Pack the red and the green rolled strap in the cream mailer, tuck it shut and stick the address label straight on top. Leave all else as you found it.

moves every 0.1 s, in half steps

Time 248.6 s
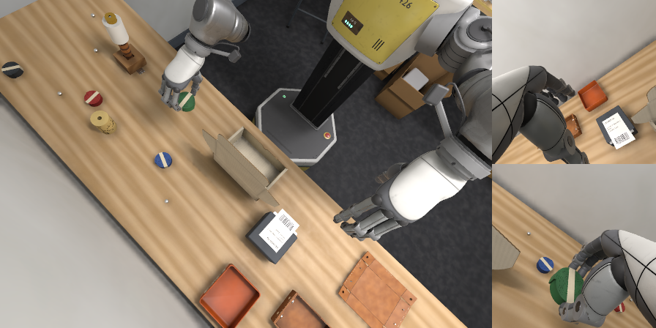C572 R483656345496600496430494429048t514520634i525585635m506583635r489578631e484626451 L573605269500600500569500572104t509510633i525388635m507387635r489387631e667598273

R608464469501492498500t499516497e500490432
R607466465501492498500t499516497e505494421
R606472463502492501500t499516497e510498411
R605478458500492500500t499516497e518500403
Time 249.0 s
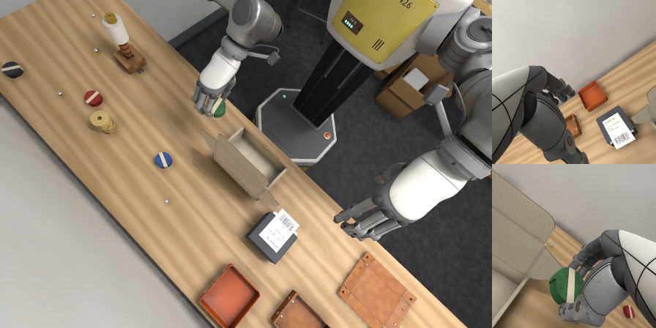C572 R505649338496600496434494425048t514520634i525585635m506583635r489578631e485625435 L573605269500600500569500572104t509510633i525388635m507387635r489387631e667598273

R604486452501492498500t499516497e523502401
R602496447501492498500t499516497e529504400
R594512443500490500500t499516497e534512408
R587528439500490500500t499516498e540520414
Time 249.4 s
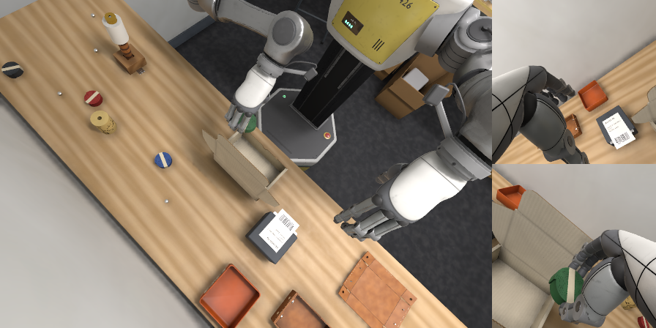C572 R527649326496600496438495421048t514520634i525585635m506583635r489578631e490626415 L573605269500600500569500572104t509510633i525388635m507387635r489387631e667598273

R575550438501490498500t499516498e543532427
R561566442498490499500t499516497e540540447
R547582449498492499500t499517497e534548466
R532588457498492499500t499517497e531550477
